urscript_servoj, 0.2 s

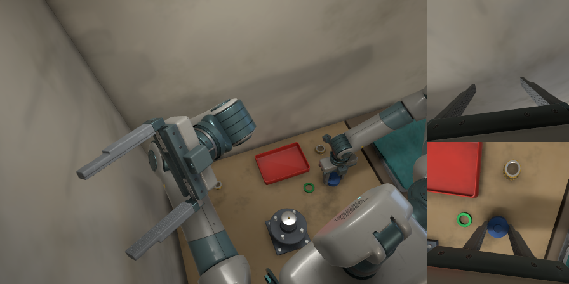R joints 73 55 -120 119 -124 59 -92, 418 -315 27, 0 0 -100, -22 -98 0, 57. L joints 91 0 -26 125 -111 -83 -166, 238 322 946, -36 88 30, -60 3 -80, 128. Torso joints 857. Camera -9 212 1379, 53 -12 -84, -45 -88 -16
servoj([1.2767, 0.9668, -2.0945, 2.0714, -2.1592, 1.0234, -1.6014]) # right
rq_move(141) # right
servoj([1.5848, -0.0053, -0.4472, 2.1860, -1.9402, -1.4447, -2.8938]) # left
rq_move(0) # left
set_torso([0.857])

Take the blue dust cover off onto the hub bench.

servoj([1.2546, 0.9554, -2.0944, 2.0477, -2.1766, 1.0079, -1.5985]) # right
rq_move(161) # right
